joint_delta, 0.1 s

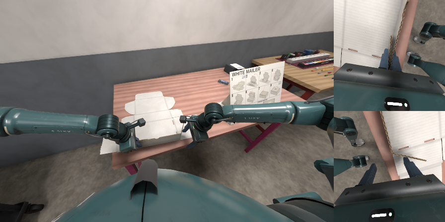R joints 77 56 -102 120 -108 55 -24, 387 -151 43, 13 31 -94, 99 1 14, 75. L joints 90 40 -117 119 -113 48 3, 387 83 45, 16 -30 -94, -98 -11 -13, 7. Torso joints 399. Base. Head -8 45. Camera 110 -11 529, 70 -10 -71, -14 -99 0

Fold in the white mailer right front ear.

R500447512471506512520485 L501498500499506498492493 B500500500
